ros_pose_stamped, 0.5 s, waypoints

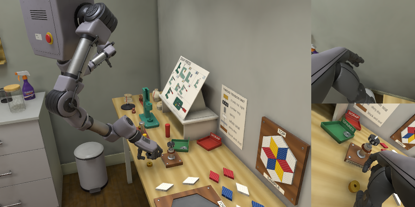R 134 -346 37, 0 0 -100, 64 -77 0, 28, tips 15 17 108, 24 76 110, 5 44 74, -11 40 66, -27 38 59. L 546 418 300, 38 6 -92, 2 -100 -5, 96, tips 15 12 123, 26 -105 124, 5 -106 125, -16 -106 122, -40 -102 103. Camera -637 -1060 779, 70 60 -40, 64 -77 -4
right_pose: {position: {x: 0.1337, y: -0.3462, z: 0.0372}, orientation: {x: -0.941, y: -0.338, z: 0.000, w: 0.001}}
right_gripper: {position: 0.0281}
right_thumb: {thumb_x: 0.0152, thumb_y: 0.0168, thumb_z: 0.1084}
right_index: {index_x: 0.0236, index_y: 0.0760, index_z: 0.1096}
right_middle: {middle_x: 0.0050, middle_y: 0.0437, middle_z: 0.0741}
right_ring: {ring_x: -0.0113, ring_y: 0.0401, ring_z: 0.0658}
right_little: {little_x: -0.0271, little_y: 0.0380, little_z: 0.0588}
left_pose: {position: {x: 0.5456, y: 0.4178, z: 0.3005}, orientation: {x: -0.981, y: -0.003, z: -0.194, w: 0.028}}
left_gripper: {position: 0.0960}
left_thumb: {thumb_x: 0.0150, thumb_y: 0.0120, thumb_z: 0.1231}
left_index: {index_x: 0.0259, index_y: -0.1054, index_z: 0.1244}
left_middle: {middle_x: 0.0050, middle_y: -0.1062, middle_z: 0.1253}
left_ring: {ring_x: -0.0161, ring_y: -0.1064, ring_z: 0.1217}
left_little: {little_x: -0.0397, little_y: -0.1020, little_z: 0.1032}

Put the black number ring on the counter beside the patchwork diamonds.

right_pose: {position: {x: 0.1838, y: -0.3807, z: 0.1201}, orientation: {x: -0.900, y: -0.435, z: 0.001, w: 0.002}}
right_thumb: {thumb_x: 0.0151, thumb_y: 0.0169, thumb_z: 0.1084}
right_index: {index_x: 0.0236, index_y: 0.0767, index_z: 0.1095}
right_middle: {middle_x: 0.0050, middle_y: 0.0437, middle_z: 0.0744}
right_ring: {ring_x: -0.0115, ring_y: 0.0399, ring_z: 0.0652}
right_little: {little_x: -0.0271, little_y: 0.0380, little_z: 0.0598}
left_pose: {position: {x: 0.5457, y: 0.4179, z: 0.3007}, orientation: {x: -0.981, y: -0.003, z: -0.194, w: 0.028}}
